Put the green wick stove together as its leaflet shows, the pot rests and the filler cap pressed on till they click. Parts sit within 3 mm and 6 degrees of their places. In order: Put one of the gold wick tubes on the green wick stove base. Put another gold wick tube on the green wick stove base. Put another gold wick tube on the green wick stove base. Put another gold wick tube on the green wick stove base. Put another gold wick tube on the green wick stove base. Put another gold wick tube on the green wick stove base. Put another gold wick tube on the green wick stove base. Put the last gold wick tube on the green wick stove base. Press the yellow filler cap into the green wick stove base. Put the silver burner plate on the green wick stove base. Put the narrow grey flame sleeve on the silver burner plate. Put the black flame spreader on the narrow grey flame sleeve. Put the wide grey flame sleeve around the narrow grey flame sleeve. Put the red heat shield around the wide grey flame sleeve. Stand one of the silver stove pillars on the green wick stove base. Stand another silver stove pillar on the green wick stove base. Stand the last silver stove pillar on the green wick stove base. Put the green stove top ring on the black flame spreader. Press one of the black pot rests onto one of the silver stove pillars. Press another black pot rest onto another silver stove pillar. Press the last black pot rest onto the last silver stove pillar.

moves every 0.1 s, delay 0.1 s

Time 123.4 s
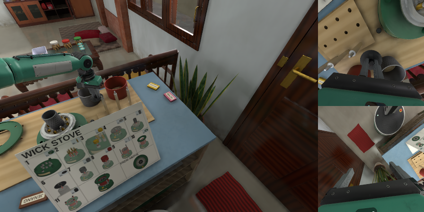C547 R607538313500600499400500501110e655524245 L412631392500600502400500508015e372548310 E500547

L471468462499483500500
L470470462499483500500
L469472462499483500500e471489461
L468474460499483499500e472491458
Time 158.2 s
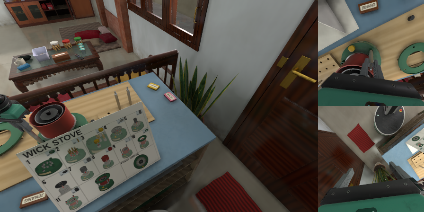C547 R607538314500600499400500501110e655524246 L370622333500600501400500510015e337557245 E500547

L501500499500500500510
L501500499500500500506
hold
hold
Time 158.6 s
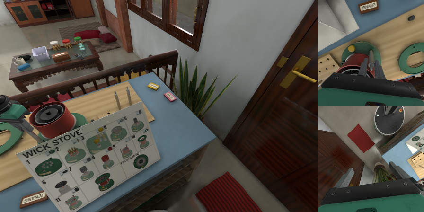C547 R607538313500600499400500501110e655524246 L370622333500600501400500510021e338557245 E500547

L500494499
L500486499
L500478499
L500472499
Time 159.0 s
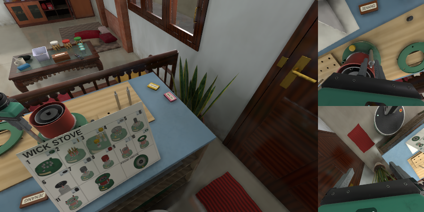C547 R607538313500600499400500501110e656524246 L370617333500600501400500510021e338557245 E500547

L503473501500499500500
L509479507500498500500
L518487515500496500500
L527494523500493500500
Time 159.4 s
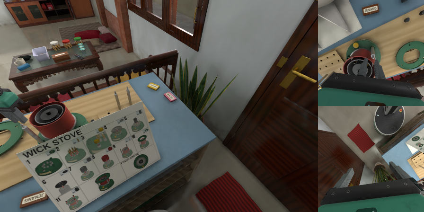C547 R607538314500600499400500501110e656524246 L374608337500600501400500506021e338555250 E500547

L534499529500492500513
L538502533500491500500e512482547
L540504534500490500500e515482548
L540505534501491500500
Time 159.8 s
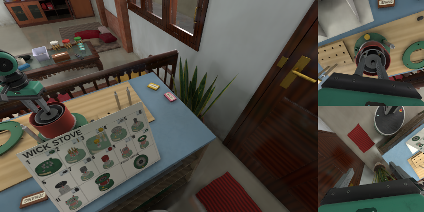C547 R607538313500600499400500501110e655523246 L392609352500600501400500491034e343548269 E500547

L540507533501491500500
L539507534501491499500
L539508534501491499500
L539509534500491500500e530495546
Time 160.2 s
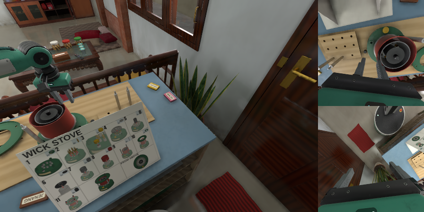C547 R607538313500600499400500501110e655524246 L407612365500600501402500479034e353545289 E500547

L539509534500490500500e533496545
L539509534501490500500e534497541
L539510533501491500500
L538510533501491500500
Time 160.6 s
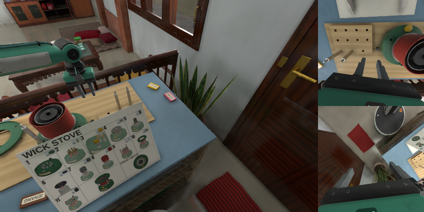C547 R607538313500600499400500501110e655524245 L426617382499600501407500464034e368544307 E500547

L536510532501491499500
L533509529501492499500
L528508524501493500500
L521506518501495500500e527503518
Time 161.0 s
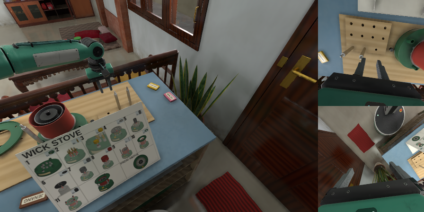C547 R607538313500600499400500501110e655524245 L439621392500600501411500454034e383547319 E500547

L513503511501497500500
L506500506501498500500
L502500502
hold
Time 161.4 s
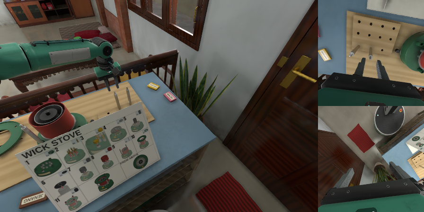C547 R607538313500600499400500501110e655524245 L443622396499600501413500451034e388547322 E500547

hold
hold
L499499499
hold
L498499499
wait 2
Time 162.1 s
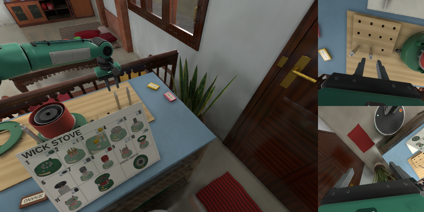C547 R607538313500600499400500501110e655524245 L443622396500600502413500451034e388547322 E500547

hold
L499506500
L498513500
L498519499
L499521499
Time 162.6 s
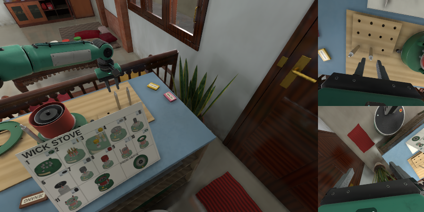C547 R607538313500600499400500501110e655524245 L442626397500600502413500451034e388550322 E500547

L499521499
L499520499
L499514499
L500507498
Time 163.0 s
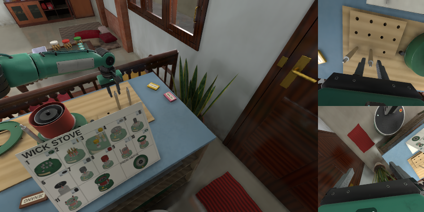C547 R607538313500600499400500501110e655524245 L442636397500600501413500451034e389554323 E500547

L500502499
L499500499
hold
L499499499500500500466
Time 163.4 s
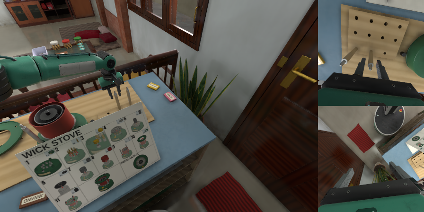C547 R607538313500600499400500501110e655524245 L442637397500600502413500451034e389555323 E500547

hold
hold
hold
L499498498
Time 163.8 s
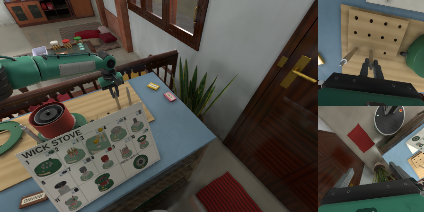C547 R607538313500600499400500501110e655524245 L442637397499600501413500451015e389555323 E500547

L499494498e501496500
L499489499e502494501
L499484499e501492500
L498480499
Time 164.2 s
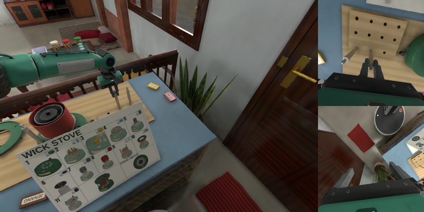C547 R607538313500600499400500501110e655524245 L442633396499600502413500451015e389552323 E500547

L492475497500497499500
L484472494500495499500
L472472489500493500500
L462472486499491500500e475486481
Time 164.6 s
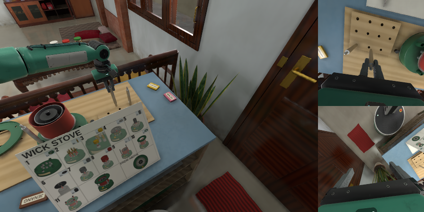C547 R607538313500600499400500501110e655524245 L436622394500600502416501445015e382547318 E500547

L456474484499491500500e472487477
L454477484500491500500e472490476
L453480484500491500500e473493475
L452481484500491500500e474495474
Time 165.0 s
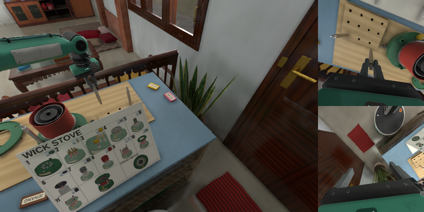C547 R607538313500600499400500501110e655524245 L416612388500600502424501434015e370542308 E500547

L452482483500490500500e475497473
L452483483500490500500e478498475
L452485483499491500500e480499475
L452487483499491500500e482500476
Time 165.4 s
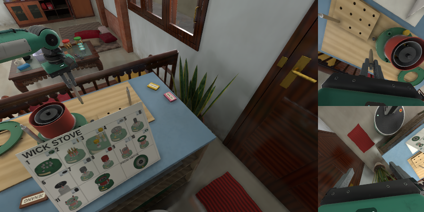C547 R607538313500600499400500501110e655524245 L396605382500600501435501424015e359541295 E500547

L452489483500491500500e482502474
L453491483500491500500e484503476
L458495485500492500500e487504479
L466500488500494501500e491503484
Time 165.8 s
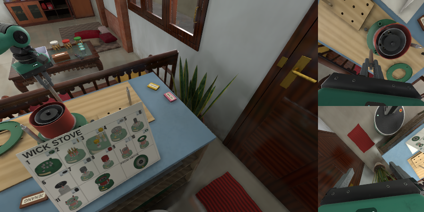C547 R607538313500600499400500501110e656524246 L376602375501600501445501416015e351543284 E500547

L479507492500496501500
L490512495500497500500
L496516497
L499517499
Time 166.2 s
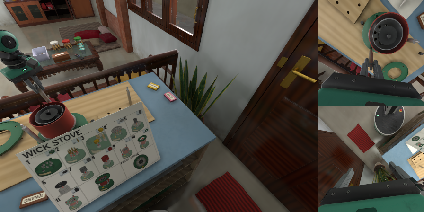C547 R607538313500600499400500501110e655524246 L369608373500600501449501414015e349545282 E500547

L501512499
L501507499
hold
hold
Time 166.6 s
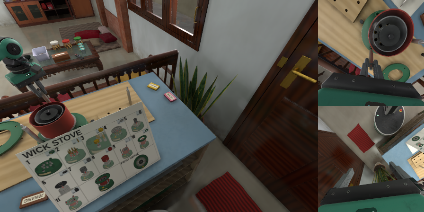C547 R607538313500600499400500501110e656524246 L370611373500600501449501414015e349546282 E500547

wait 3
L501499499
hold
hold
L501498498
hold
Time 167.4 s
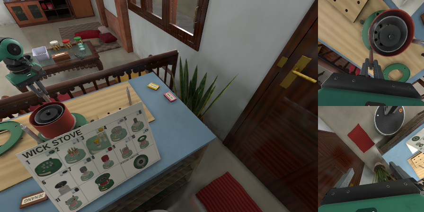C547 R607538313500600499400500501110e656524245 L370611373500600501449501414015e349546282 E500547

L500500499
L500506499
L500511498
L499511498500500501500
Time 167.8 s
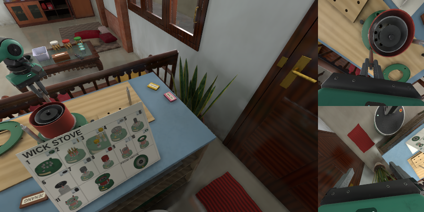C547 R607538313500600499400500501110e655524246 L370614373500600501449501414015e349547282 E500547

L499509499
L501510499
L501512499
L500512499
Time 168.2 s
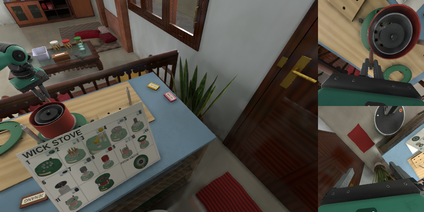C547 R607538313500600499400500501110e655524246 L370618373499600501449501414015e349549283 E500547

L500509499e502500504
L500504498
hold
hold
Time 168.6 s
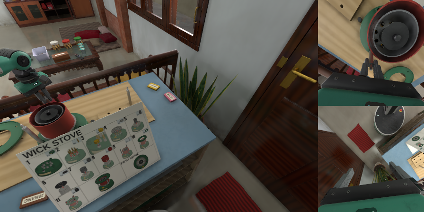C547 R607538313500600499400500501110e656524245 L370622373499600501449501414015e350549283 E500547

L500499499
L500500499500500500510
L500499499500500500506
hold
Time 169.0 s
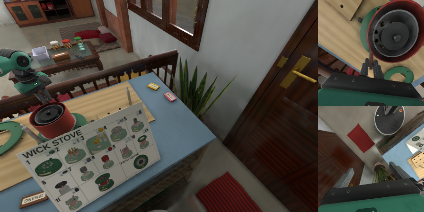C547 R607538313500600499400500501110e656524246 L370622373499600501449501414021e350549283 E500547

hold
L501498499
L501491499
L500482499
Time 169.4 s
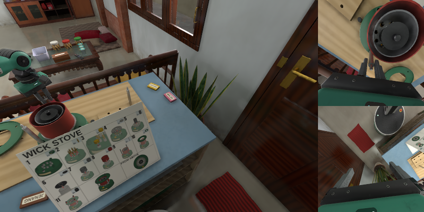C547 R607538313500600499400500501110e656524245 L370621373499600501449501414021e350548283 E500547

L500473499
L502470499
L507475501500502500500
L514484505500503500500
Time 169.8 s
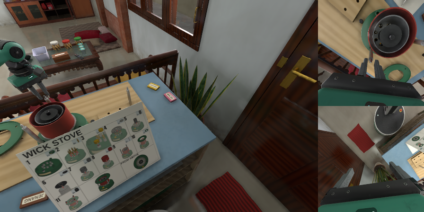C547 R607538313500600499400500501110e656524246 L370611373499600502449501414021e349546282 E500547

L527491510500505500500e511492518
L537496513500506500513e515492524
L544500516500507500500e518494527
L548503516500508500500e521497531
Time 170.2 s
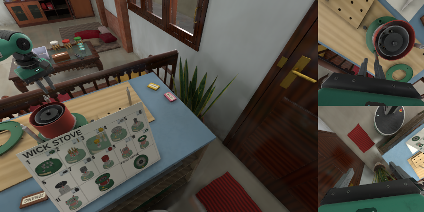C547 R607538313500600499400500501110e655524246 L383608378499600501442501418033e355543291 E500547

L549505517500508500500e523498531
L548506517500508500500e525499531
L548508517500508500500e527501531
L548508517500508500500e529502531
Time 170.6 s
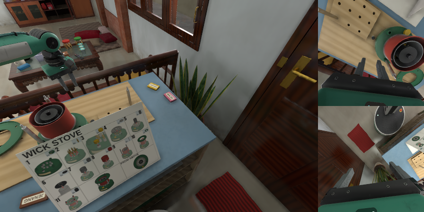C547 R607538313500600499400500501110e655524245 L407611387499600501432500427034e365542303 E500547

L548508516500508500500e530502529
L548508516501509499500
L548510517501509499500
L547511517500508500500
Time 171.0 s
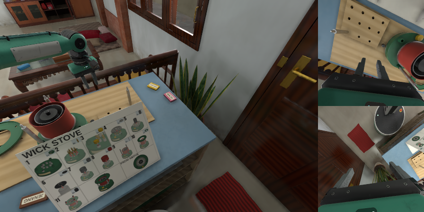C547 R607538313500600499400500501110e655524245 L425614393500600501424500435034e378544315 E500547

L547510517500508500500e540505527
L546510516501508500500
L542509514501507500500
L537508512501506500500
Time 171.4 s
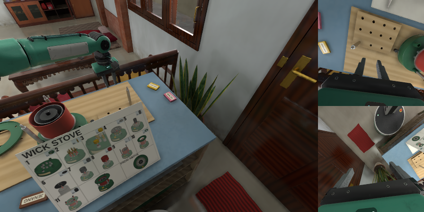C547 R607538313500600499400500501110e655524245 L445619400499600501417500445034e394547325 E500547

L528506510501505500500
L520505507500504500500
L512502504
L506501501501501499500
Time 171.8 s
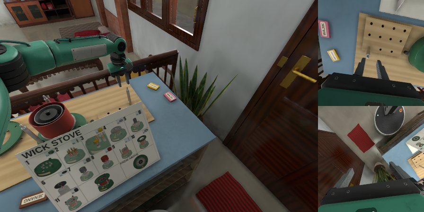C547 R607538313500600499400500501110e655524245 L457622405499600501413500451034e404550329 E500547

hold
hold
L499499499500500500500
hold
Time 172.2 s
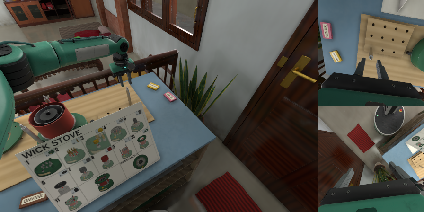C547 R607538313500600499400500501110e655524245 L458622405500600502413501451034e404550329 E500547

L499500499
L498506500
L498512500
L499518499e506509503
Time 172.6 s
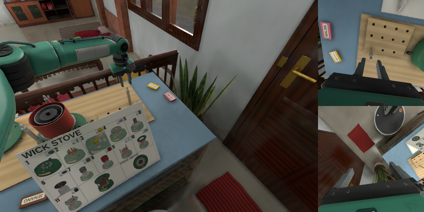C547 R607538313500600499400500501110e655524245 L458625405500600501413500451034e404552330 E500547

L499521499e507508503
L499521499e505512502
L499519498e505514503
L499513498
